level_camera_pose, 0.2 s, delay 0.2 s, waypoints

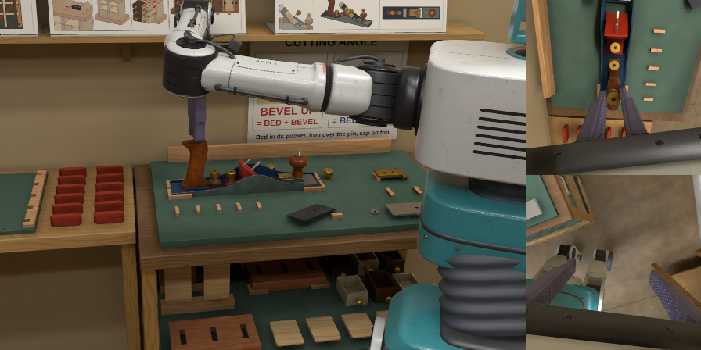R 682 380 1104, 0 100 0, 96 0 -27, 128. L -127 519 1329, 0 100 0, 40 0 -92, 23. Base. Camera 682, 2 42 91, 100 -4 0
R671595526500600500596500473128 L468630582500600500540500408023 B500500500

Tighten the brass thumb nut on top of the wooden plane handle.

L468630583500600500529500404013
